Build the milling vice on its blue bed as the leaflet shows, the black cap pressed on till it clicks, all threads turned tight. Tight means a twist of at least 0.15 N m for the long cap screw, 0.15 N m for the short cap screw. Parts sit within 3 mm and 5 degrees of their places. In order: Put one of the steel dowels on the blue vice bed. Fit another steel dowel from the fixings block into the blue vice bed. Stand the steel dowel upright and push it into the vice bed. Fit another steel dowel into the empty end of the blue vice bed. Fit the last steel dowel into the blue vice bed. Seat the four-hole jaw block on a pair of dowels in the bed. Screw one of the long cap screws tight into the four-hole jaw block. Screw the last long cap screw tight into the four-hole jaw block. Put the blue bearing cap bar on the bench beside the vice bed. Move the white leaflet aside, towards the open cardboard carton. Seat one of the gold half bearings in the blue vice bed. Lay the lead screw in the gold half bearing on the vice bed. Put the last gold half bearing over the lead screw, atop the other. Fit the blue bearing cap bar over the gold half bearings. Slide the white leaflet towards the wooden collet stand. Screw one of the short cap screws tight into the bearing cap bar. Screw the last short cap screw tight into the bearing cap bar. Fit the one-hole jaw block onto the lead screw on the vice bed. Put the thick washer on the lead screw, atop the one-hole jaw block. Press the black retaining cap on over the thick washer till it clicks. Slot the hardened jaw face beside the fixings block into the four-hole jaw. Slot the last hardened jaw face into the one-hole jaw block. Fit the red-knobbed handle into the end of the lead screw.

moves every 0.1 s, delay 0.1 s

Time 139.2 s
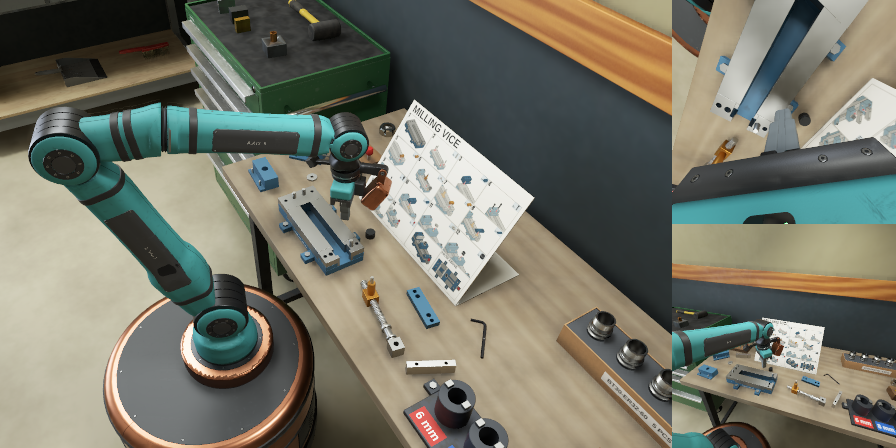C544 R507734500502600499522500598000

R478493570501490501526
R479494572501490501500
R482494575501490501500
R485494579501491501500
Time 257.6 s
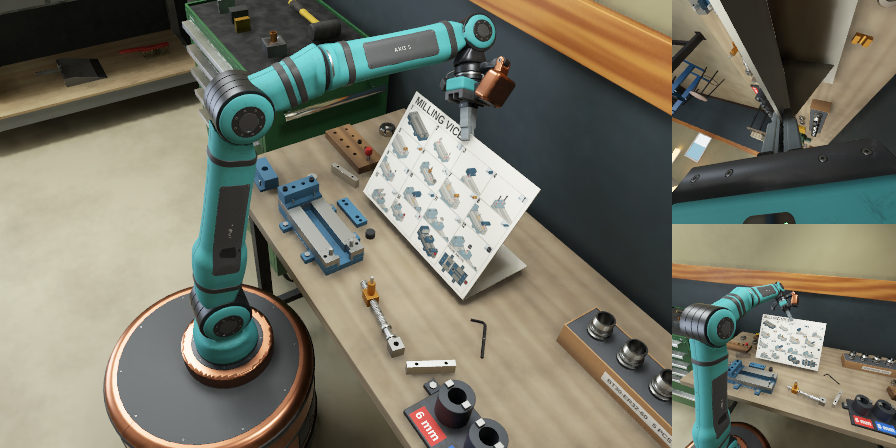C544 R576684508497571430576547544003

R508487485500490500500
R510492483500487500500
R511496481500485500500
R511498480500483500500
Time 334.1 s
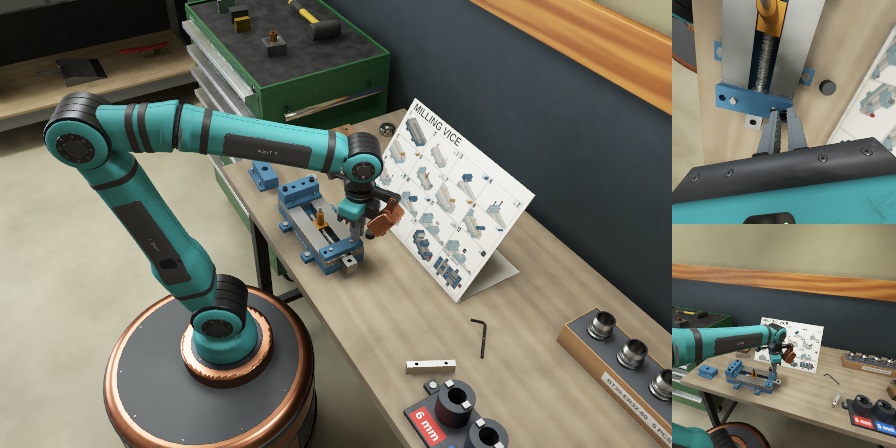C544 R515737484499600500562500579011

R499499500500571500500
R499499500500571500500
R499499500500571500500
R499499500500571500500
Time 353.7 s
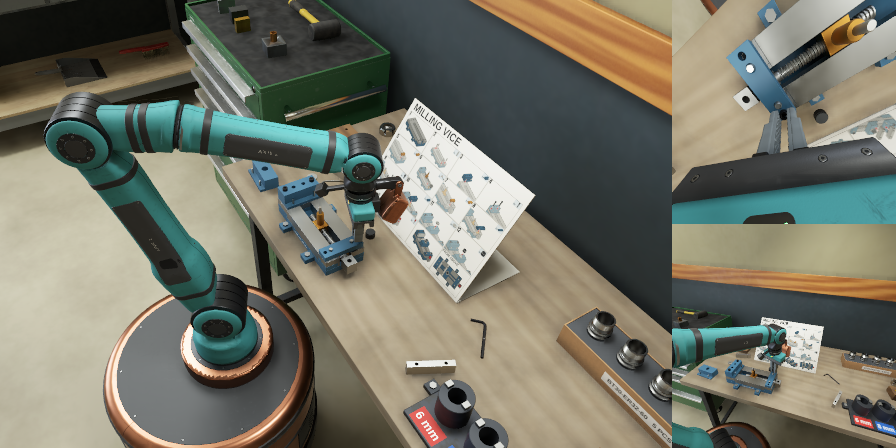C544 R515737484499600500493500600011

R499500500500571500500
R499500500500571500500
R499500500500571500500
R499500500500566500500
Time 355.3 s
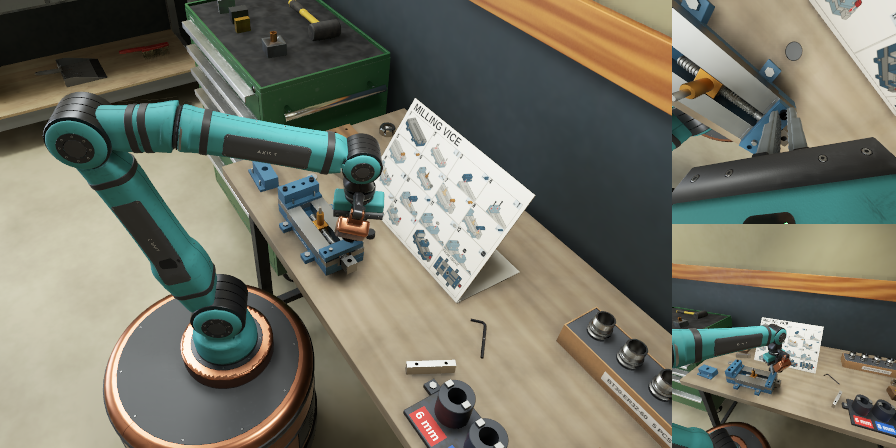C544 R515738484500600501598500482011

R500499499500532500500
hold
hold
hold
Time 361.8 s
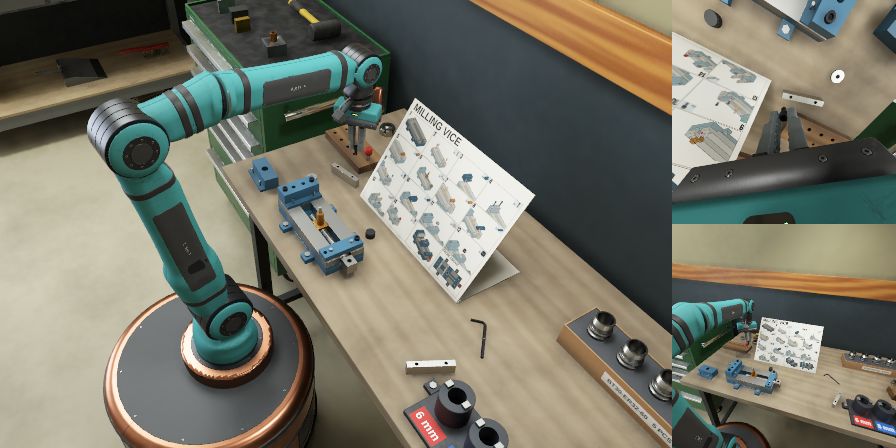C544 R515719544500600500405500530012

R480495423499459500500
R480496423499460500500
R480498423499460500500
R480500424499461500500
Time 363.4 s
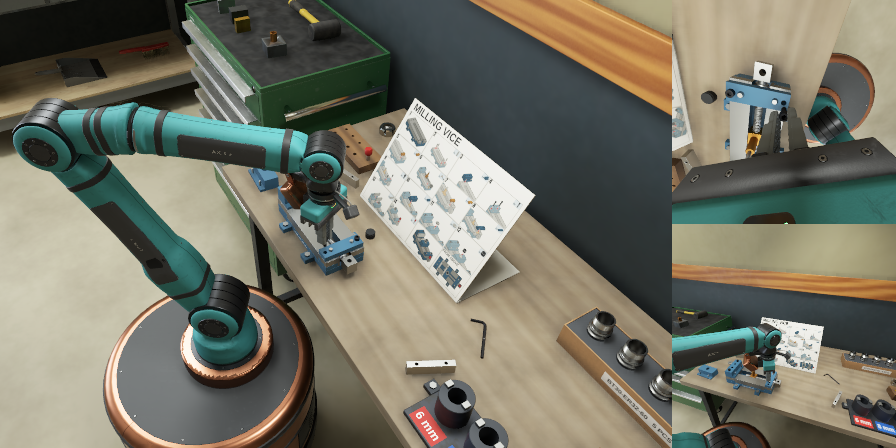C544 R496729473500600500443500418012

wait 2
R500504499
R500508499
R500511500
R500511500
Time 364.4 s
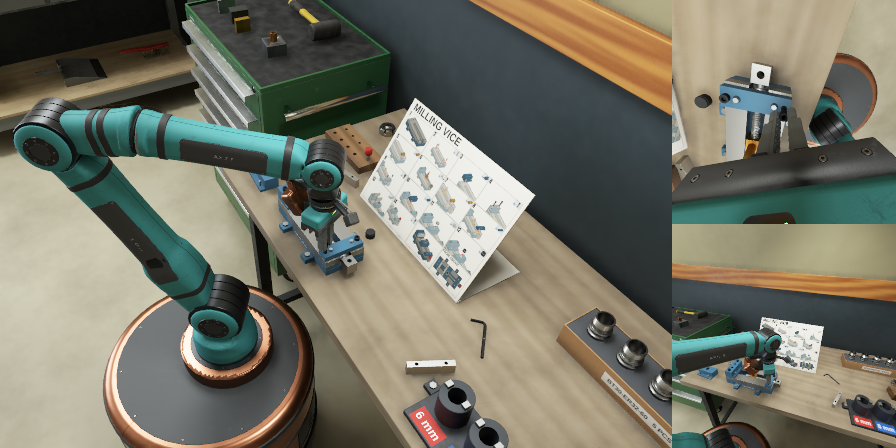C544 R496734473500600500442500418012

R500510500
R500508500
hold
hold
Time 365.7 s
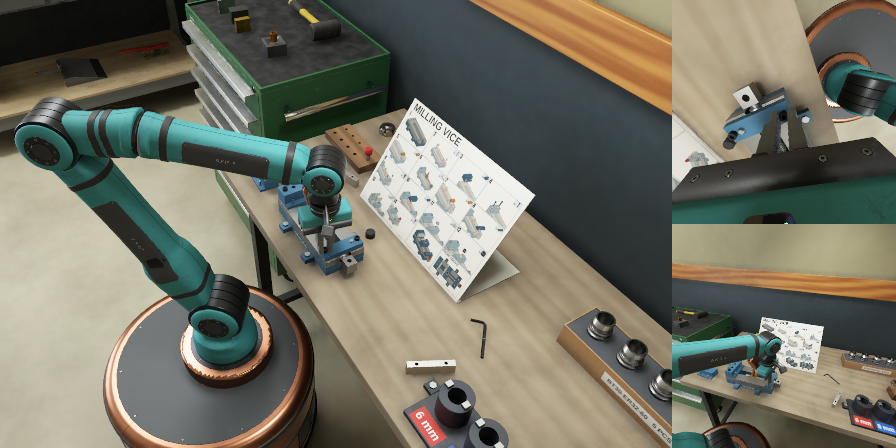C544 R496737474500600500402500480012

R500501499500572500500
R499501499500572500500
R499500499500572500500
R499500499500572500500
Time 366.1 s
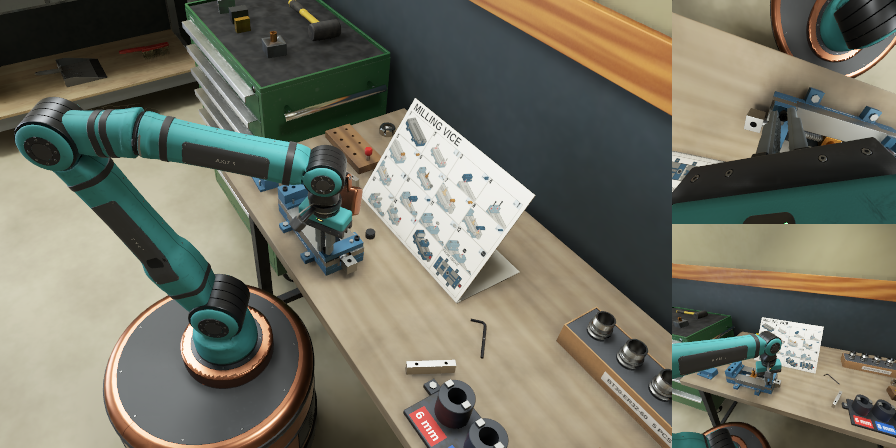C544 R496738474500600500418500558012

R499500499500572500500
R499500499500572500500
R499500499500572500500
R499500500500572500500
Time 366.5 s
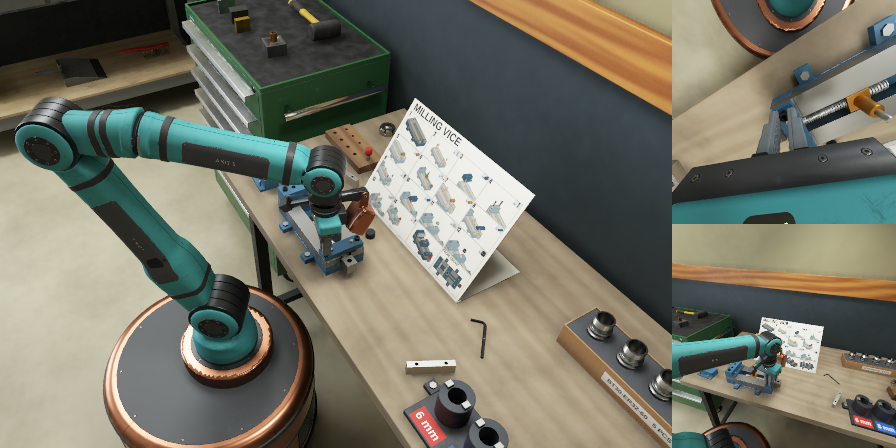C544 R496738473500600500487500599012

R499500500500572501500
R499500500500572501500
R499500500500572500500
R499500500500572500500
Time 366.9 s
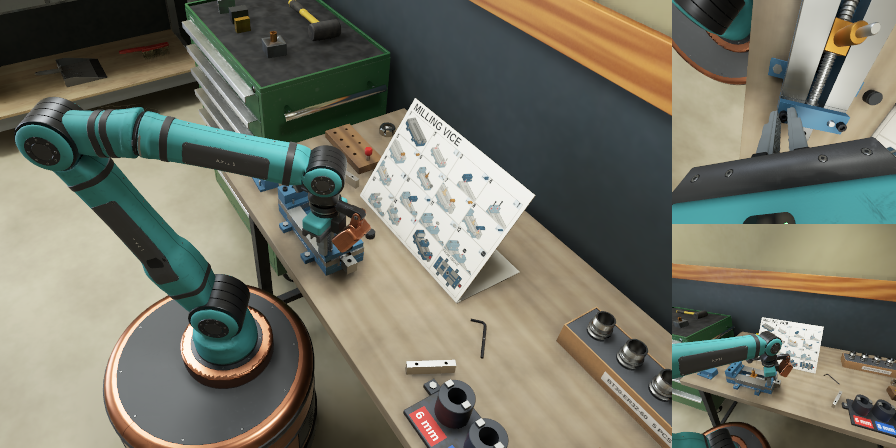C544 R496738473500600500564500577012

R499500500500572500500
R499500500501572500500
R499500500501572500500
R499499500501572500500
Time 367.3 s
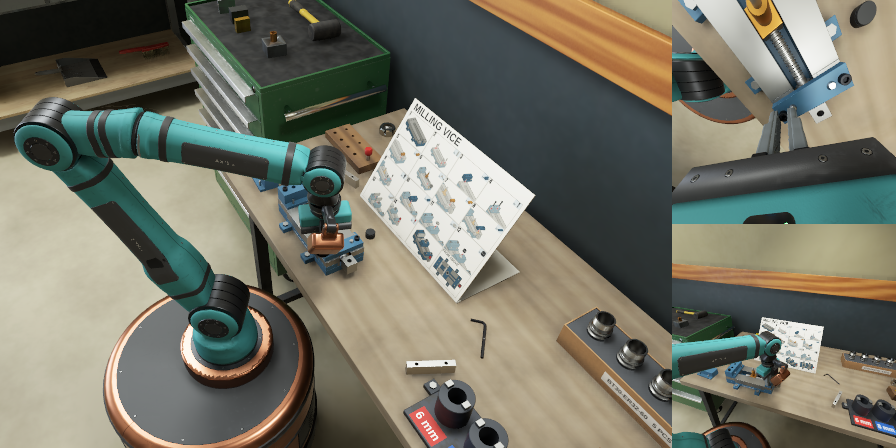C544 R496738473501600500600499506012

R499499500500572500500
R500499500500572500500
R500499500500570500500
R500499500501553500500
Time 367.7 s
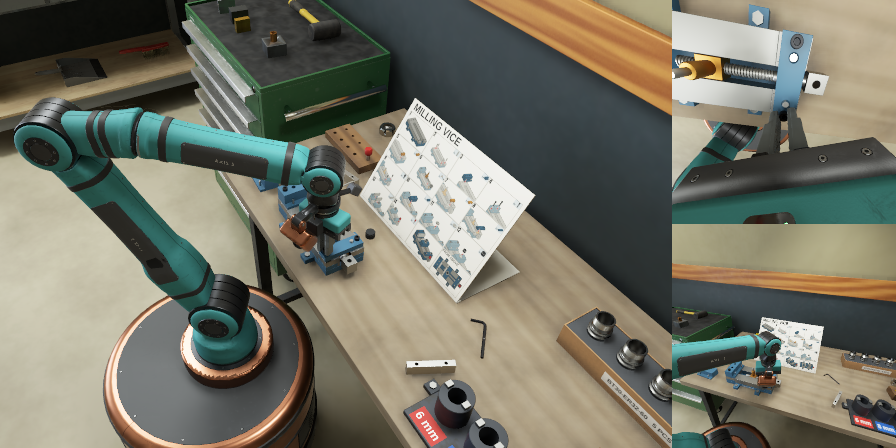C544 R496738473501600500572499430012

R500499500501531500500
hold
hold
hold
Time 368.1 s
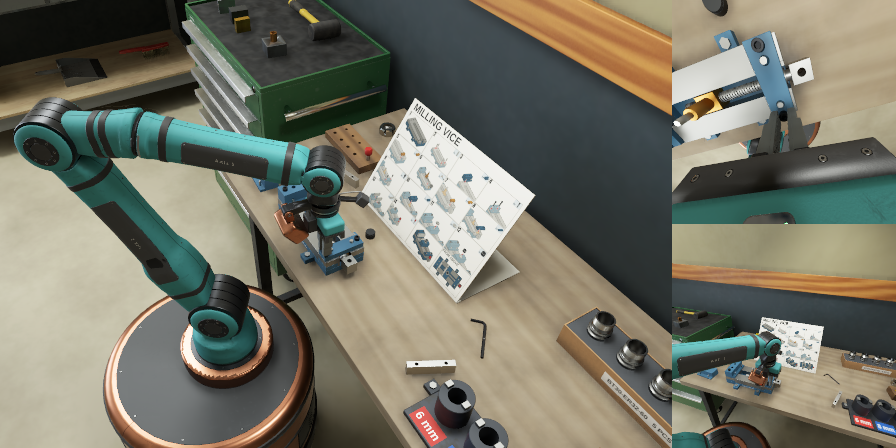C544 R496738473501600500542500409012

hold
R500499500500496500510
R500499500500490500507
R500499500500471500500
R500499500500452500500
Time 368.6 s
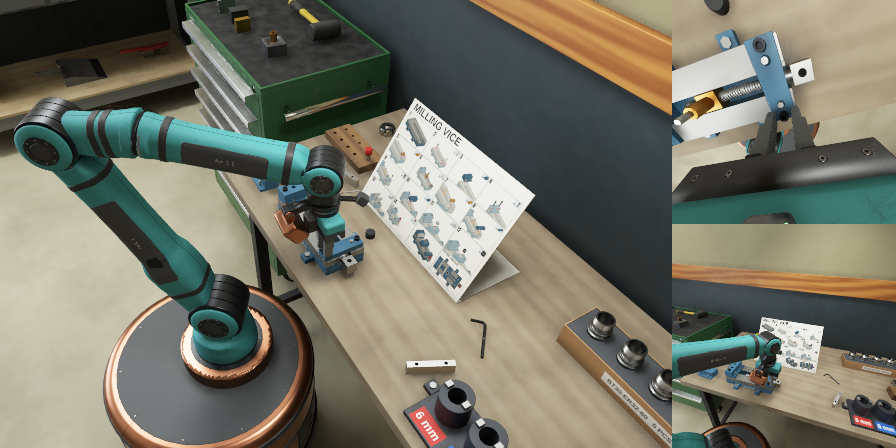C544 R496738473501600500545500411022

R500498500500437500500
R499498500500431500500
R499498499500429500500
R499498499500429500500
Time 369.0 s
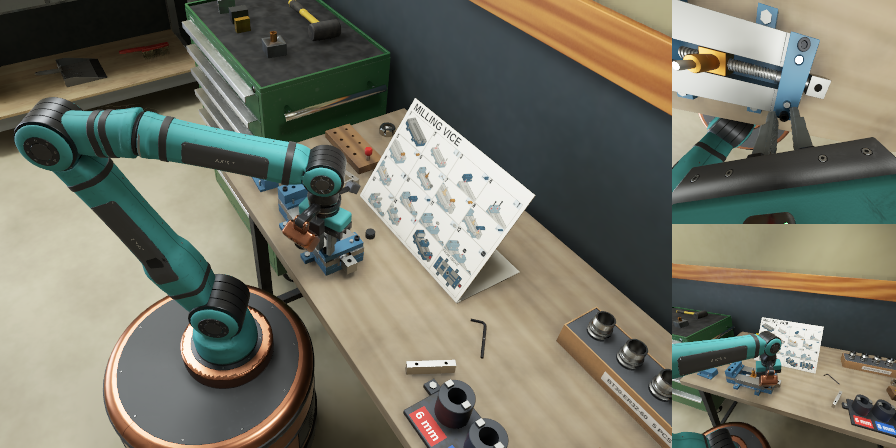C544 R496737474500600500588500453019

R500498499500429500500
R500498500500428500500
R500498500500428500500
R500499500500428500500
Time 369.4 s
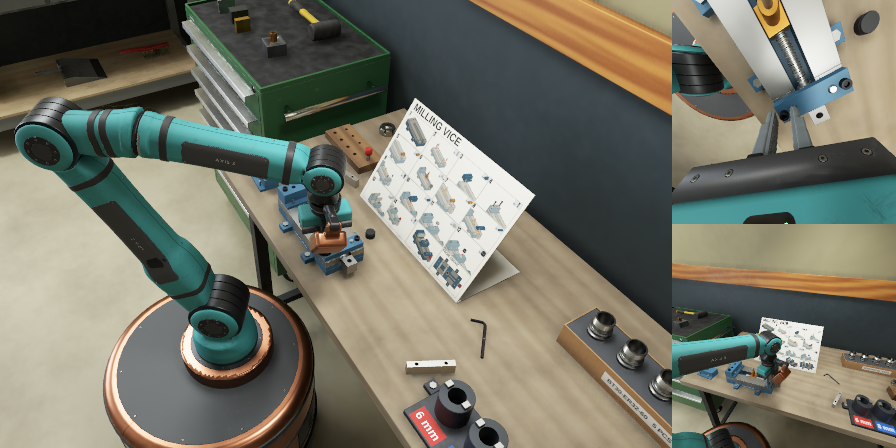C544 R496737473500600500594500533019

R499499499500429500500
R499499499500429500500
R499499499500429500500
R500499500501429500500
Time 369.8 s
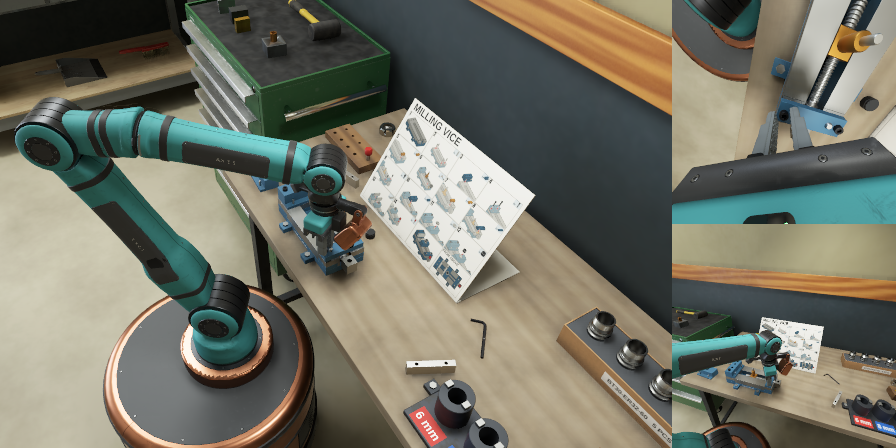C544 R496737473500600500540500592019

R500500500501429500500
R500500500501428500500
R500500499500428500500
R500499499500428500500
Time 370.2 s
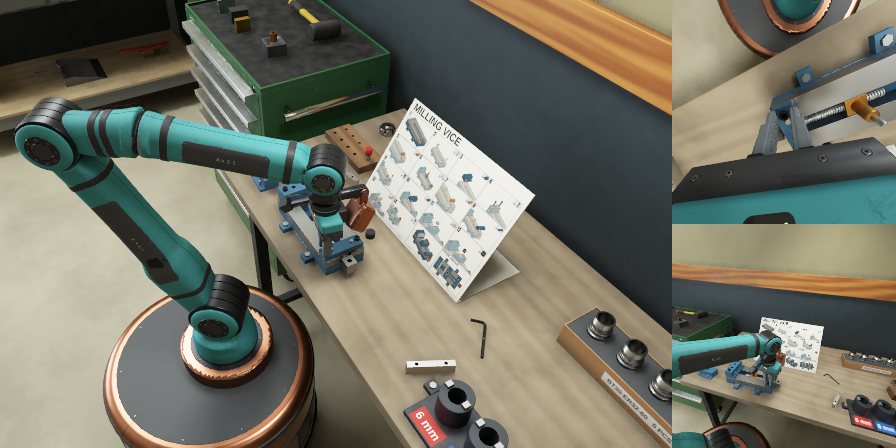C544 R496737474500600500460500592019

R500499499500429500500
R500499499500429500500
R500499500500429500500
R499499500500429500500
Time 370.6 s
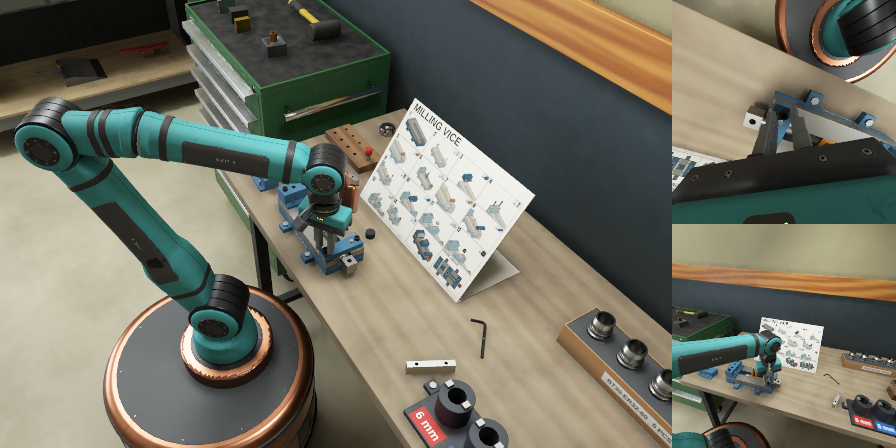C544 R496737473500600499406500533019

R499499500500429500500
R500500499500428500500
R500500499500430500500
R500500499500447501500
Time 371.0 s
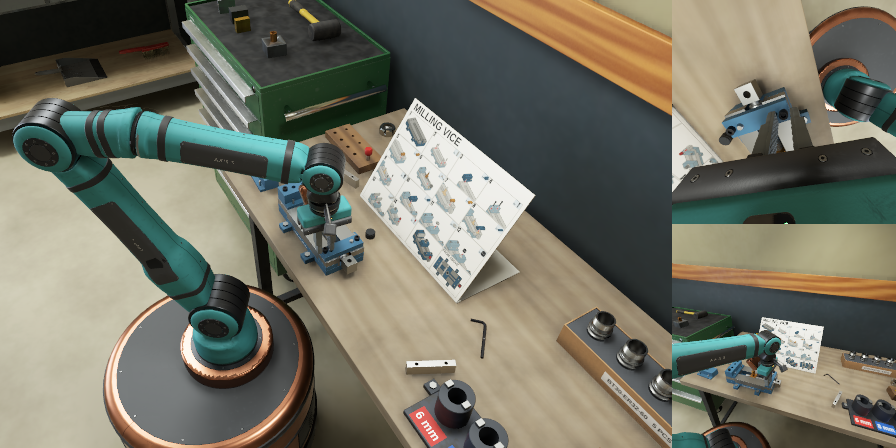C544 R496737473501600499412500453019

R500499500500469501500
hold
R500499500500497500500
hold
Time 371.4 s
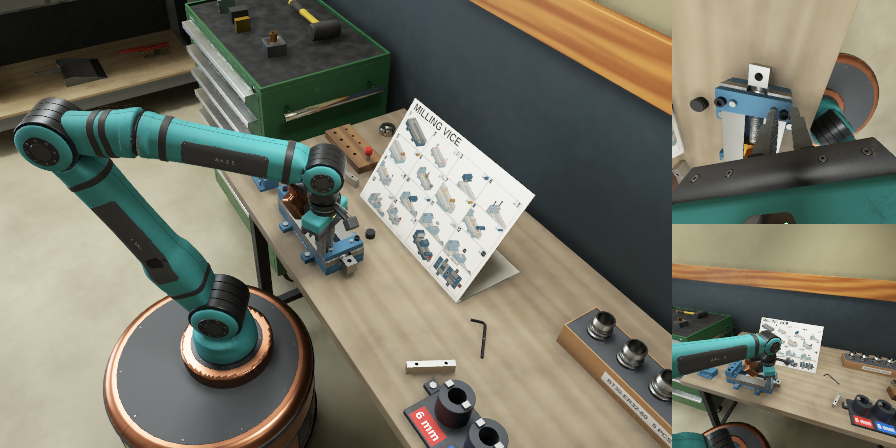C544 R496737473500600500443500418019

hold
R500500499500504500482
R500500499500510500500
R500500499500529500500
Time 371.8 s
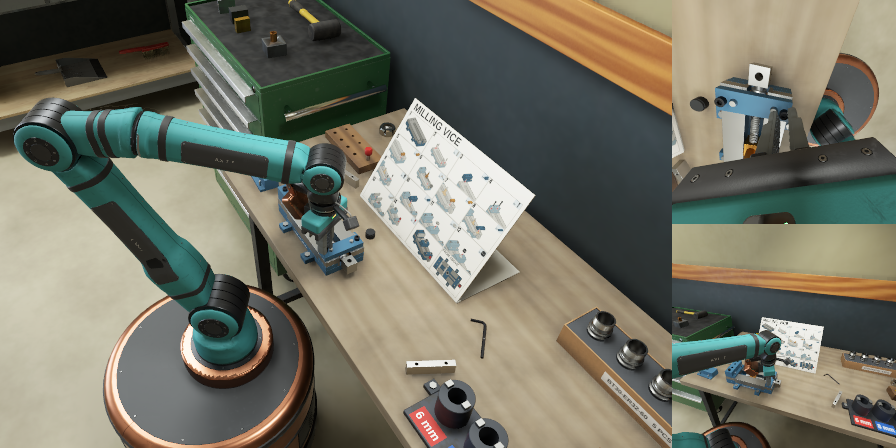C544 R496737473500600500441500419011

R500500499500548500500
R500500499500563500500
R500500499500569500500
R500500499500571500500
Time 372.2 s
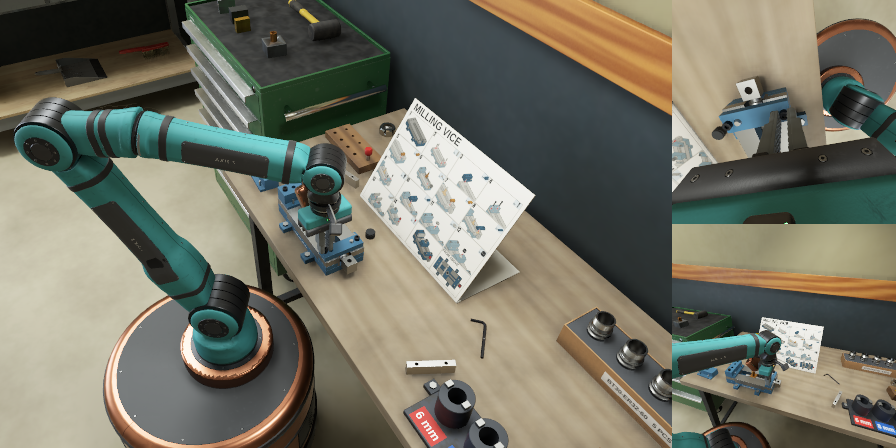C544 R496737473500600500408500461011

R500500499500571500500
R499500499500572500500
R499500499500572500500
R499500499500572500500
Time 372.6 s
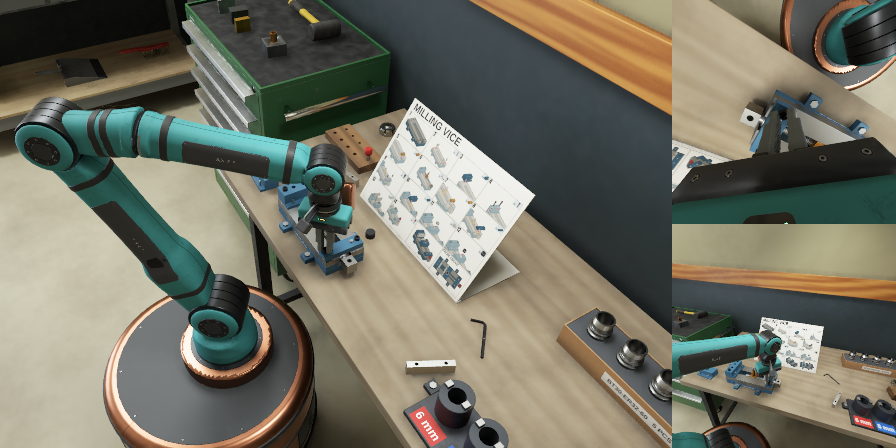C544 R496737473500600500409500541011

R499500499500571500500
R499500499500571500500
R499500500500571500500
R499500500500571500500
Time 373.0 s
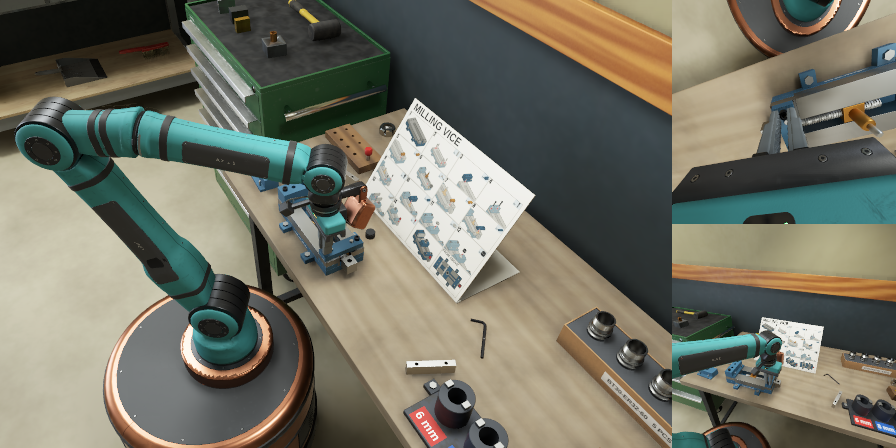C544 R496737473500600500468500595011

R499500500500571500500
R499500500500572500500
R499500500500572500500
R499500500500572500500
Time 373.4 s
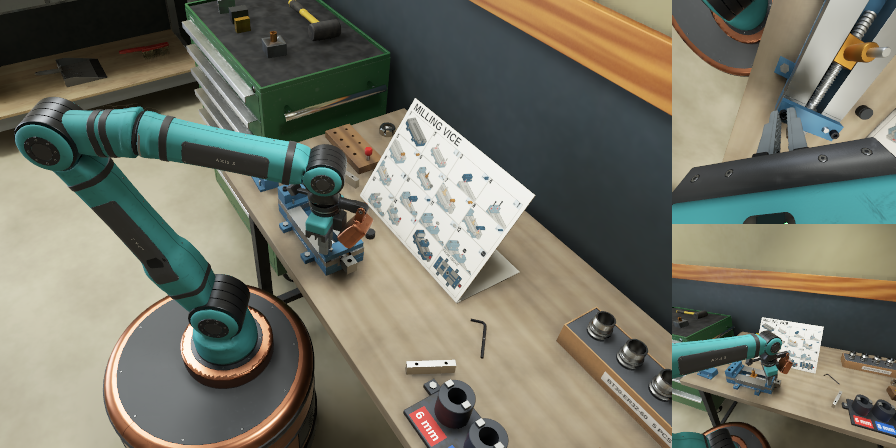C544 R496737473500600500547500588011

R499500500500571500500
R499500500500571500500
R499500500500571500500
R499500500500571500500
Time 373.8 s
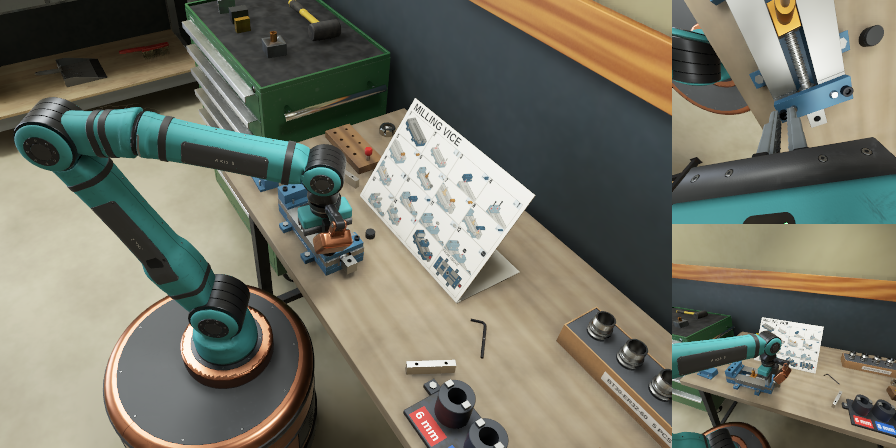C544 R496737473501600500597499525011

R499500500501572500500
R500500500501572500500
R500500500501572500500
R500500500501570501500
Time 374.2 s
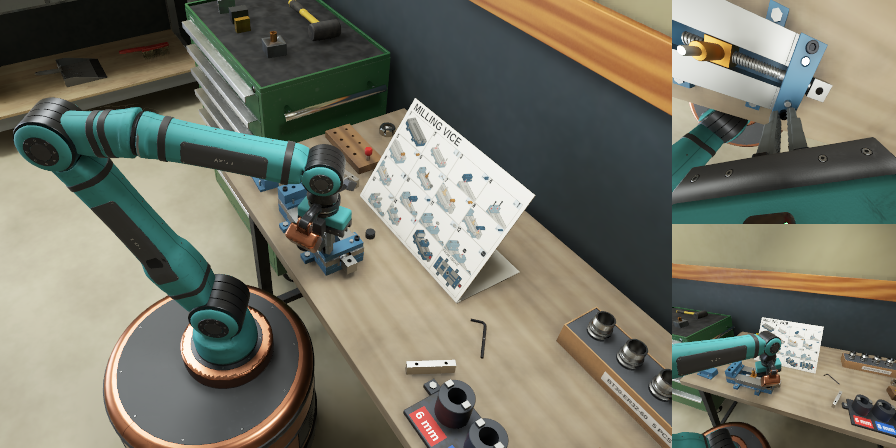C544 R496737473501600500584499446011

R500500500501553500500
hold
R500500500500512500500
hold
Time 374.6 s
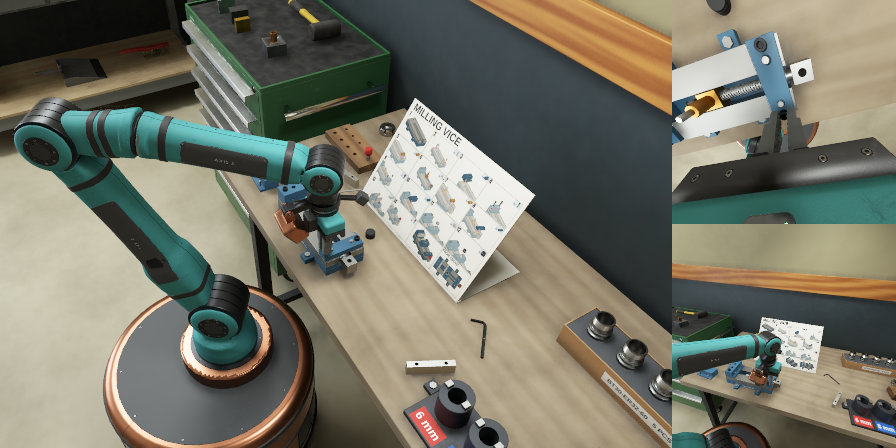C544 R496737473501600500543500410011

hold
hold
R500499500500496500510
R500499500500490500508
R500499500500471500500
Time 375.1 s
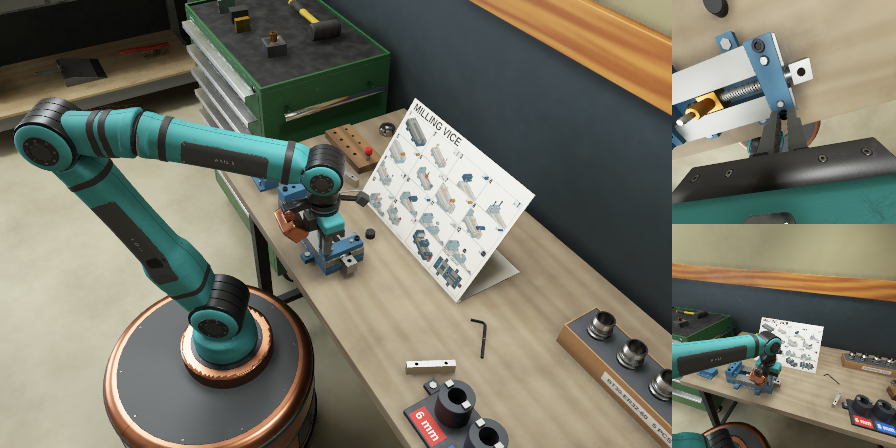C544 R496737473501600500542500409016

R500500500500452500500
R499500500500437500500
R499500499500431500500
R499499499500429500500
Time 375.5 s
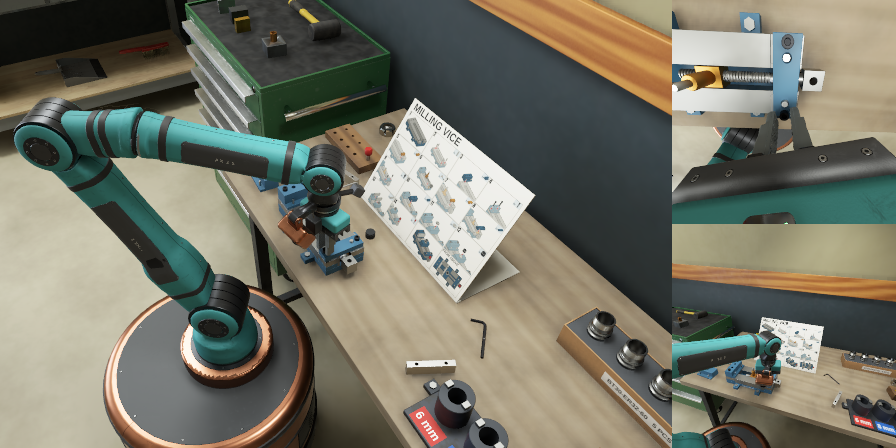C544 R496737474501600500577500436019

R500499499500428500500
R500499500500428500500
R500499500500429500500
R500499500500429500500
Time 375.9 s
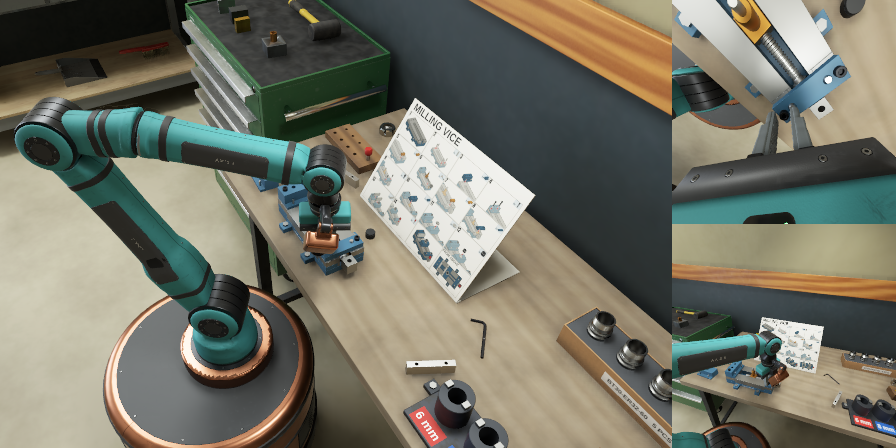C544 R496737473500600500599500513019

R499499499500429500500
R499500499500428500500
R499500499500428500500
R500499500500429500500
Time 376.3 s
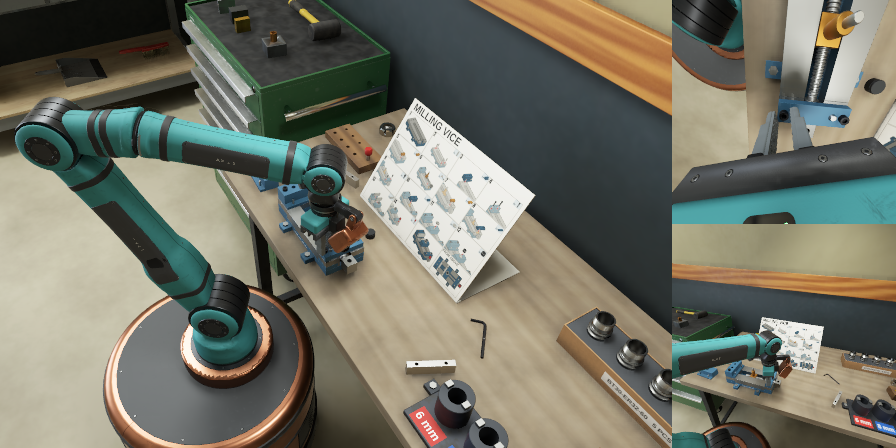C544 R496737473500600500558500582019

R500499500500429500500
R500499500501429500500
R500500499501429500500
R500500499501429500500
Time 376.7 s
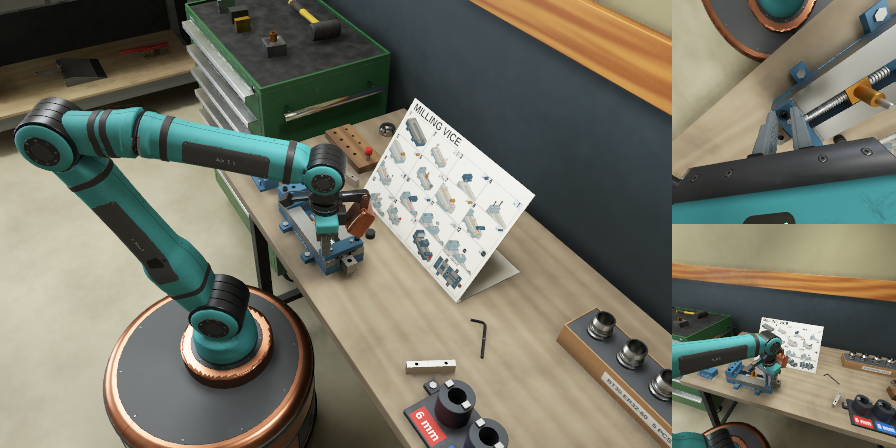C544 R496737474500600499479500598019

R500499499500428500500
R499499499500428500500
R499499500500428500500
R500499500500429500500
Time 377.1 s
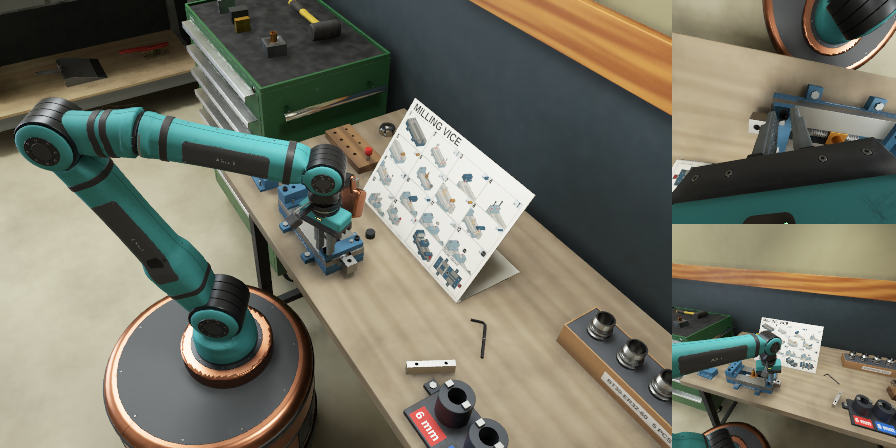C544 R496737473500600499414500551019

R500499500500429500500
R500500499500429500500
R500500499500429500500
R500500499500430500500
